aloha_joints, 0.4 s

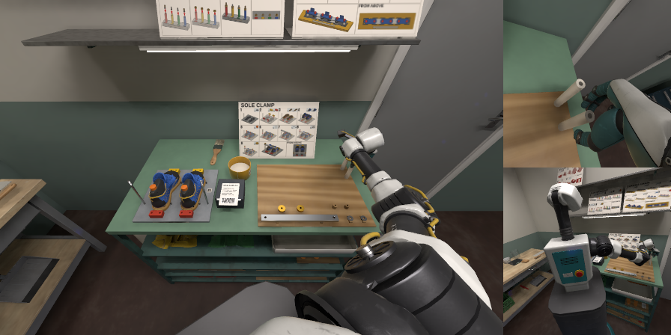R joints 14 57 56 26 -59 51, 364 -770 117, 0 -1 -100, 34 -94 1, 38, tips 15 20 125, 23 73 125, 7 74 125, -10 40 66, -21 39 59. Torso joints 455. Base. Head -30 45. Camera 61 -48 710, 61 -35 -71, -50 -87 0
[0.247, 0.997, 0.980, 0.457, -1.022, 0.898, 0.40, 0.015, 0.020, 0.125, 0.023, 0.073, 0.125, 0.007, 0.074, 0.125, -0.010, 0.040, 0.066, -0.021, 0.039, 0.059, 0.455, 0.000, 0.000, 0.000, -0.524, 0.785]

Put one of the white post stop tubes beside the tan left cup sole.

[0.252, 0.995, 0.976, 0.454, -1.022, 0.895, 0.34, 0.015, 0.025, 0.125, 0.023, 0.068, 0.125, 0.007, 0.070, 0.125, -0.010, 0.040, 0.066, -0.021, 0.039, 0.059, 0.455, 0.000, 0.000, 0.000, -0.522, 0.784]
